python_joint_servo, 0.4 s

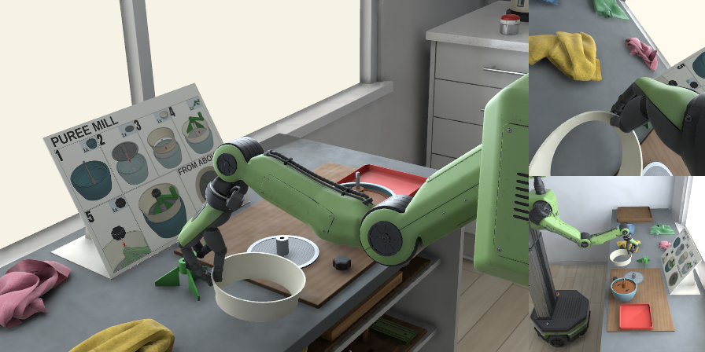R joints 42 -12 66 -87 -23, 633 -24 75, -20 -12 -97, 84 49 -23, 0, tips 15 40 124, 23 50 125, 8 51 124, -10 43 55. Torso joints 689. Base. Camera -189 808 764, 59 -70 -40, -78 -62 -5
arm.servo_j([0.737, -0.218, 1.153, -1.519, -0.409])
arm.gripper.move(0.000)
arm.move_thumb(0.015, 0.040, 0.124)
arm.move_index(0.023, 0.050, 0.125)
arm.move_middle(0.008, 0.051, 0.124)
arm.move_ring(-0.010, 0.043, 0.055)
torso.move(0.689)
base.move(0.000, 0.000, 0.000)

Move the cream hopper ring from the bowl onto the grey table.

arm.servo_j([0.724, -0.231, 1.052, -1.408, -0.436])
arm.move_thumb(0.020, 0.072, 0.106)
arm.move_index(0.021, 0.038, 0.120)
arm.move_middle(0.004, 0.036, 0.116)
arm.move_ring(-0.010, 0.042, 0.056)
